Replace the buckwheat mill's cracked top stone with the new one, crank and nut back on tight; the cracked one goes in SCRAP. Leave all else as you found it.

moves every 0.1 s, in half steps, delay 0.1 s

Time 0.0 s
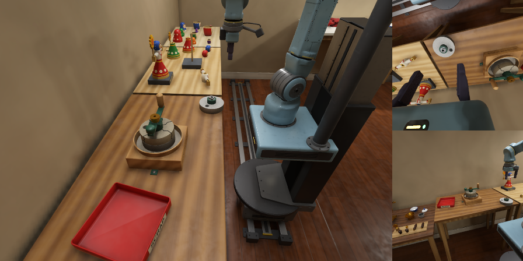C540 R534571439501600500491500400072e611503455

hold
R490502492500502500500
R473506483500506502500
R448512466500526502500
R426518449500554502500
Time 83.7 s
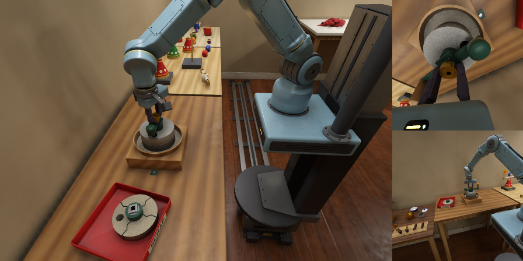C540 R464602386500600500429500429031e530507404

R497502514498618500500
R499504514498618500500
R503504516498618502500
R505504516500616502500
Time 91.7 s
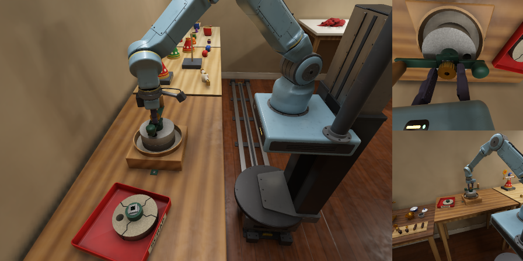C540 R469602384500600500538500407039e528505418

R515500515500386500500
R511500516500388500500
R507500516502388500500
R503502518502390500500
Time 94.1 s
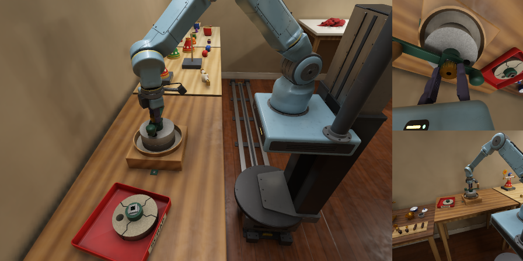C540 R468602385500600500536500407031e528505415

R484500499500620500500
R484500505500620500500
R484500507498618502500
R486500511500618502500
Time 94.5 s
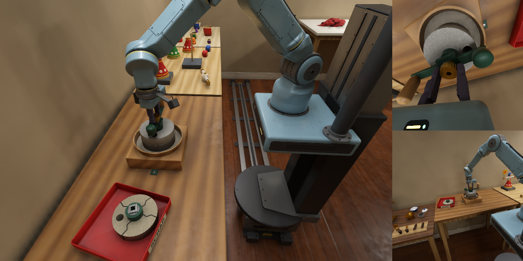C540 R465602385500600500449500414031e529506407

R489500513500618500500
R493500516498618500500
R497500516500616502500
R501502518500616502500
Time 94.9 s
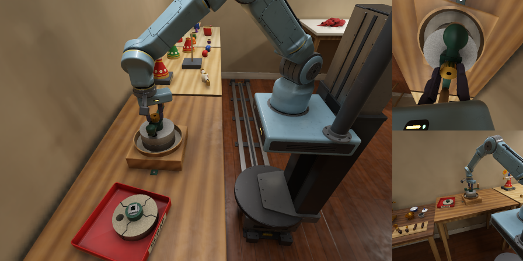C540 R463602388501600500401500486031e531508400

R503502518500620502500
R507502518500620500500
R511502516500612500500
R508502510500574500500
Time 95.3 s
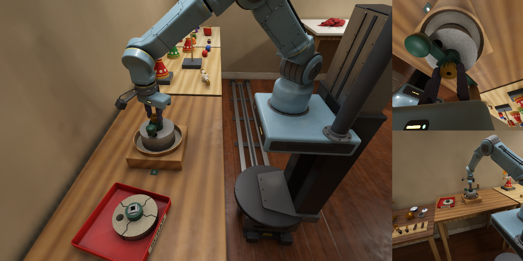C540 R464602391500600500427501569031e534509392

hold
R502500504500504500500
hold
R500500502502492500510
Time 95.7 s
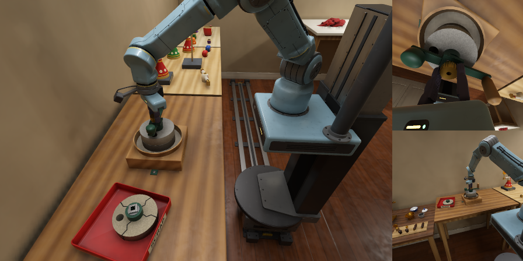C540 R464602391500600499445501583031e535509391

R494502500502452500508
R488502497500408500500
R485500489500386500500
R491498482502380500500
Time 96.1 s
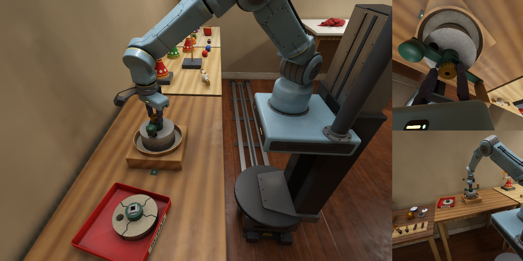C540 R463602391500600500414500551039e532509396

R497500480502380500500
R501500480500384498500
R505500482500384498500
R509500484502380500500
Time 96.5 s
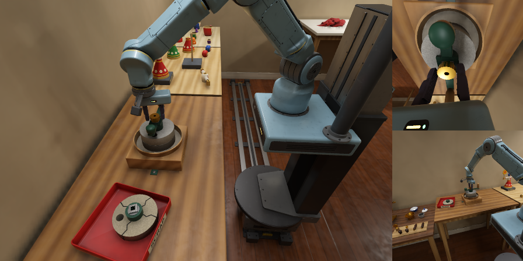C540 R462602387500600500407500463039e529508403

R513500485502382500500
R518500489500382500500
R520500493500382500500
R520498497502382500500
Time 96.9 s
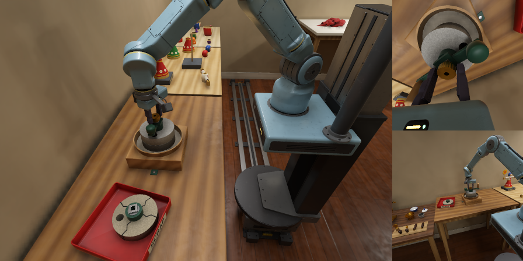C540 R465602384500600500470500405039e529506410

R520500499502380500500
R518500505500382498500e492494546
R517500511500384498500e492496548
R515500513500386500500e494498544
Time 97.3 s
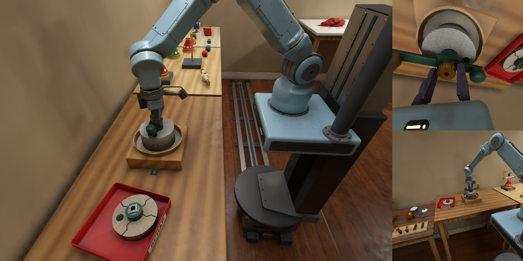C540 R469602385500600500556500417039e528504419

R511500514500386500500e494500542
R507500518502388500500e492502542
R503500520502388500500
R501500518500390500500
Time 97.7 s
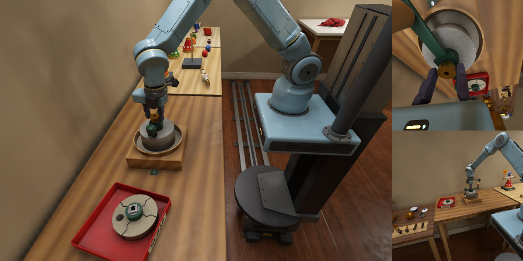C540 R472602388500600500599500488039e526505428

R497500516500394500500
R493500516500398500500
R491500512500396500500
R486502509500396500500
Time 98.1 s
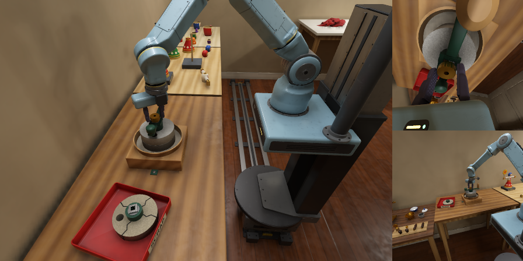C540 R471602392500600500578500562039e523507436

R486502505502406500487
R494500498500476500500
R504500494498556500500e511488477
R510498494500596500500
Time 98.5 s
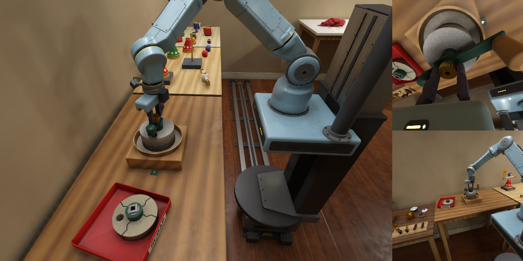C540 R469602392500600500549500587031e522508437

R510498490500608500500
R508498490498610500494
R505498488498608500500
R503498488500608500500
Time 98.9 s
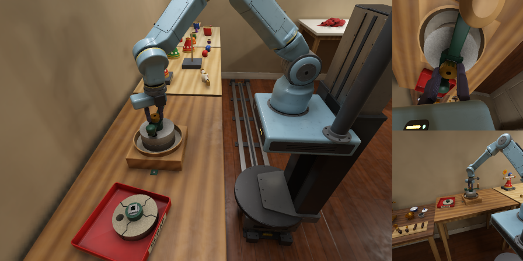C540 R471602389500600500597500525031e526505429

R499498488500610500500
R497498488500612500500
R493498488500612500500
R492498490500612500500
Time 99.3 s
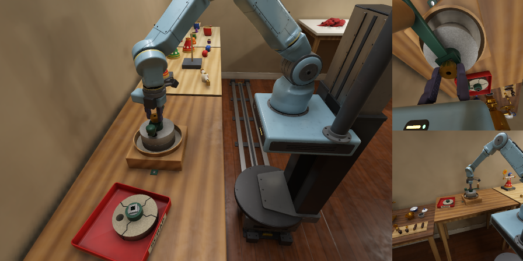C540 R470602386500600500583500445031e528505420

R490498492500616500500
R488498495500620500500
R486498497498618502500
R486498501498620502500
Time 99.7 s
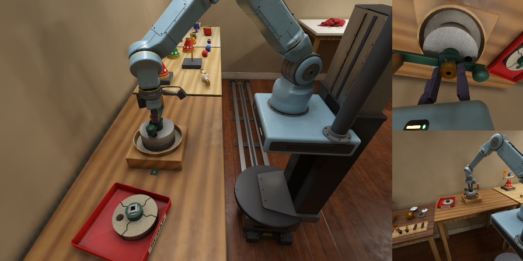C540 R467602385500600500511500401031e529505411

R486498505500618500500
R488498507498618500500
R490498508498618500500
R490498510498618500500
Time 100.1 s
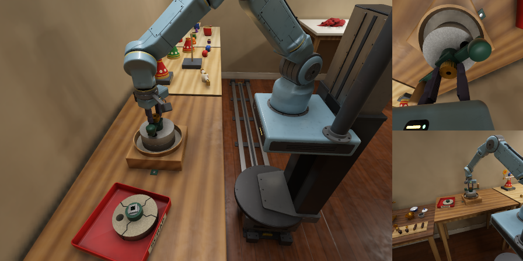C540 R464602386500600500429500430031e530507403

R495498512498616500500
R497498514498618500500
R501498514498620502500
R503498514500618502500
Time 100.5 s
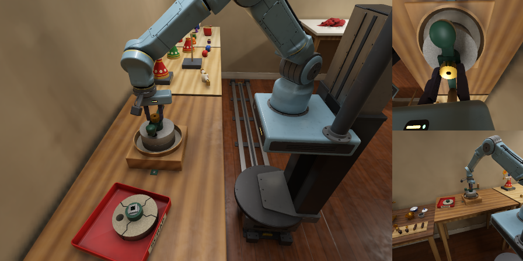C540 R463602389501600500401501511031e532509396

R507498512500618502500
R506498510500608502500
R504498506500570502500
R500498502500524502500
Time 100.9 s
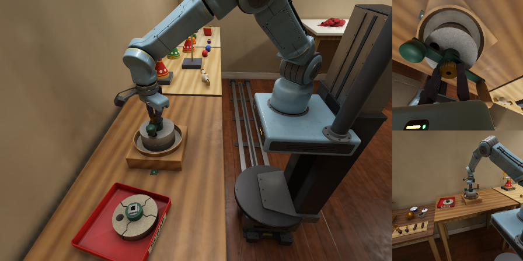C540 R465602392501600500440500580031e535510389

hold
hold
R490498496500450502510
R482498493500400500508
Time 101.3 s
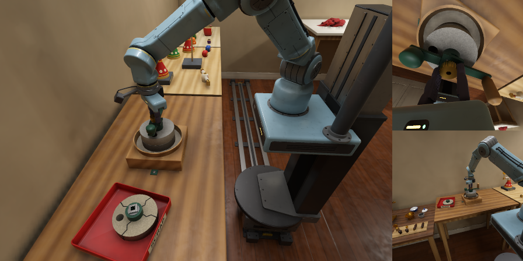C540 R465602392501600500441500581031e534510390

R483500489500378500500
R491502484500380500500
R497500480500380500500
R501500480502382500500
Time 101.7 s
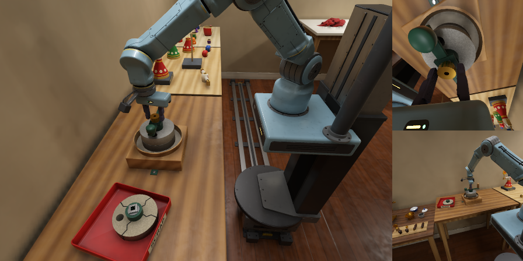C540 R462602389500600500400500506039e531509399

R507500482502380500500
R511498483500382500500
R513500487500382500500
R518500489500382500500
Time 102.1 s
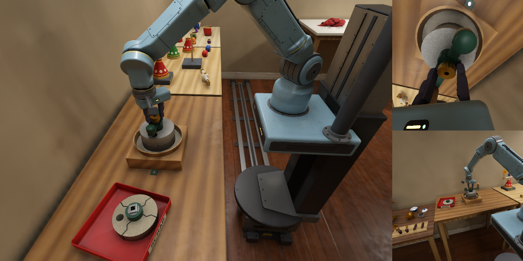C540 R463602385500600500434500425039e529507405

R520500491502382500500
R520500497502384500500
R518500503502382500500
R518500507502380500500
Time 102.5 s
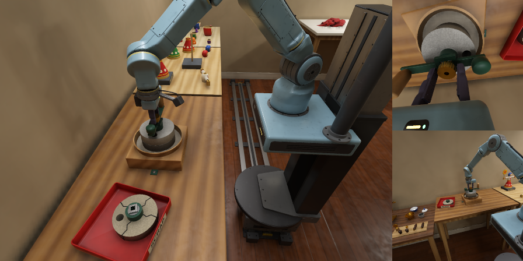C540 R468602384500600500517500401039e529505413

R516500509500384500500
R515500513500380498500
R511500518502384498500
R509500518502386500500e488502549
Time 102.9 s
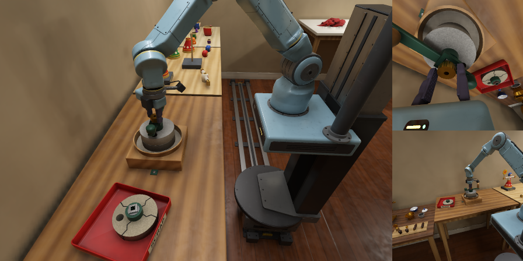C540 R471602386500600500588500452039e528504422

R503500518500390500500
R499500520500392500500
R497502516500394500500
R493500514500396500500
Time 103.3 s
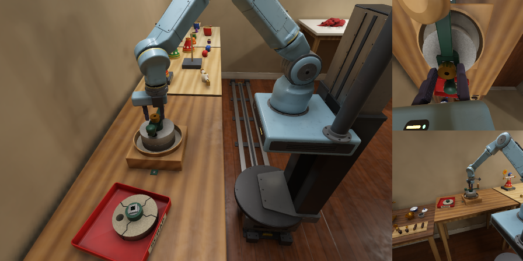C540 R471602390500600500595500532039e525505432

R489500513500396500500
R486500507502400500500
R486502503502418500461
R496502498500490500500
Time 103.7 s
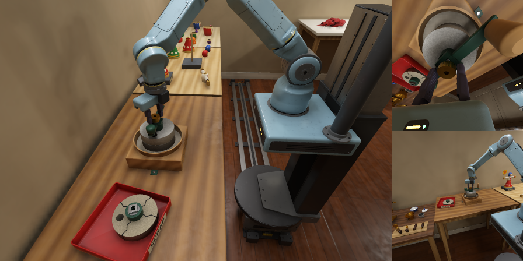C540 R469602392500600500546500589039e522509438

R508500494498566500500
R512498491498600500500
R510498490498606500500
R507498488500608500500
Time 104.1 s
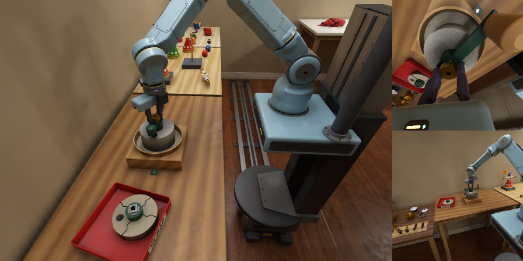C540 R470602391500600500581500559031e524506433

R505498486500610500500
R503498486498608500500
R499498486498610500500
R497498486500614500500
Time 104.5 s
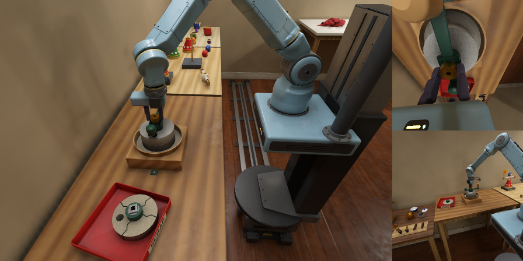C540 R471603388500600500598500481031e527504424

R493498486500614500500
R491498488500614500500
R490498492500612500500
R488498495498614500500
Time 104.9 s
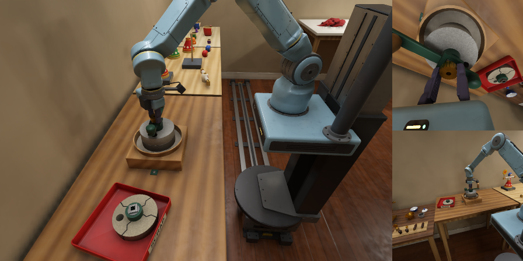C540 R469603385500600500550500413031e528505415

R486498497498612500500
R486498501500614500500
R486498505500614500500
R486498507498614500500
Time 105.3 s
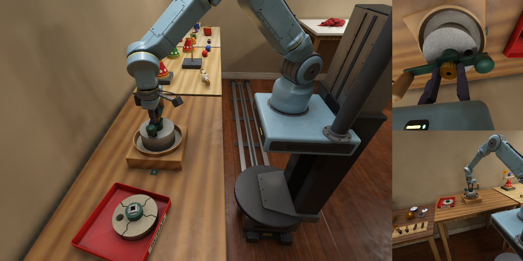C540 R465603385500600500467500405031e529506407

R488498509498610502500
R492498508500580502500
R496498504500532500500
hold
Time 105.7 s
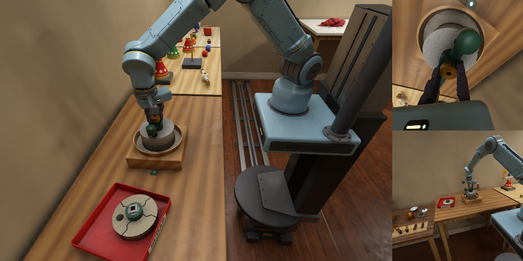C540 R463603386500600500416500446031e530507403

R500498500
R500498500500500500500
R498498502500512500500
R498498504500528500500
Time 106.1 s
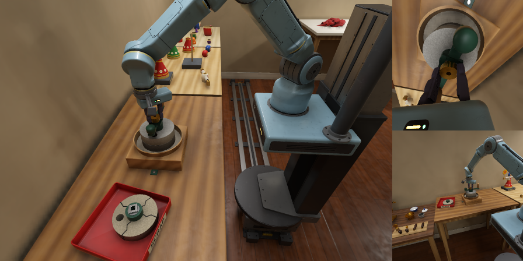C540 R463603386500600500413500450031e530507402

R496498504500536500500
R496498506500538500500
R498498506500540500500
R498498506500542500500
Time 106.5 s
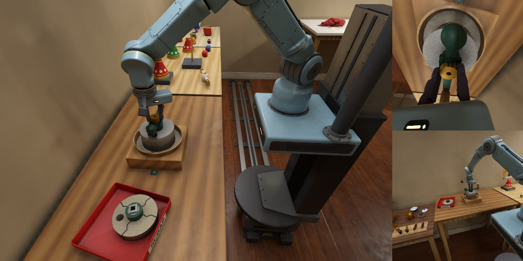C540 R463603387500600500403500476031e531508400

R498498506500540500500
R498498506500540500500
R498498504500532502500
R500500498500494500500
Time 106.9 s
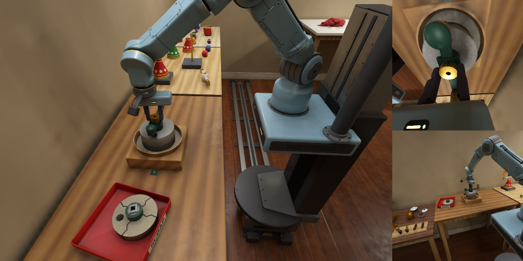C540 R463603389500600500400500502031e531508398

hold
hold
R500500500
hold
R500500500500498500510
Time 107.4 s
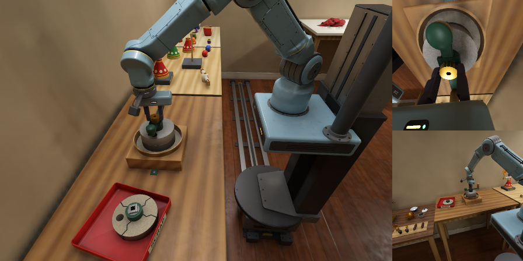C540 R463603388501600500400501495031e531508398

R500500500500498500509
hold
R496494500500500502500
R494484500
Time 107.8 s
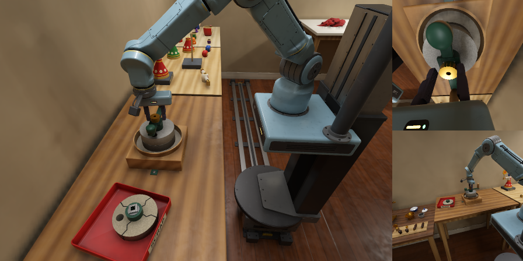C540 R462602388500600500400500495040e531508398

R496464500
R498444500500500500532
R500426500
R500422500
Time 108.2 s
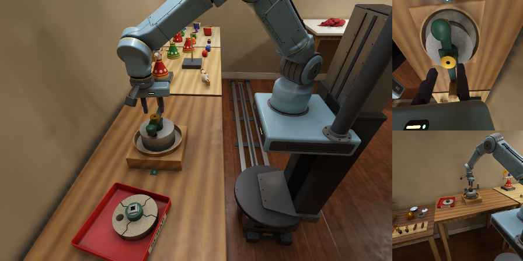C540 R462591388500600500400500495047e535504400

R502438500
R500464500
R500484500
hold
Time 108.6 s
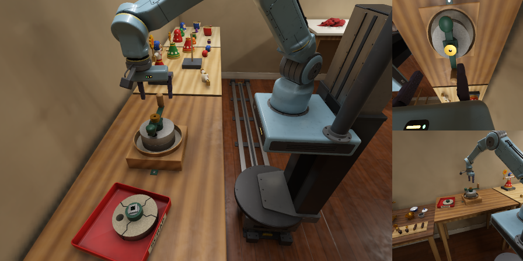C540 R462581388500600500400500495072e537501401

hold
hold
hold
hold
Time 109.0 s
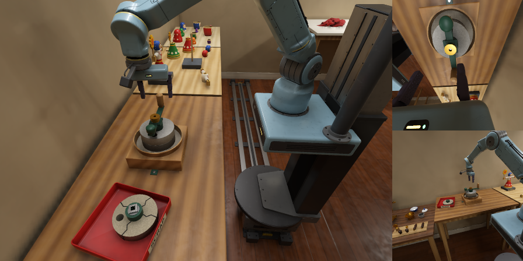C540 R462581388500600500400500495072e537501401

hold
hold
hold
hold
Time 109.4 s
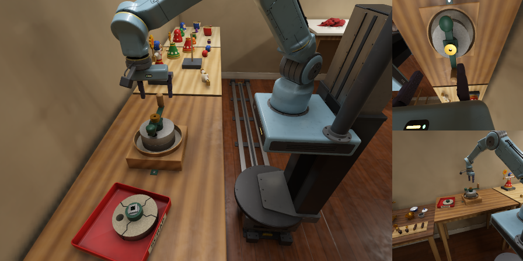C540 R462581388500600500400500495072e537501401

done
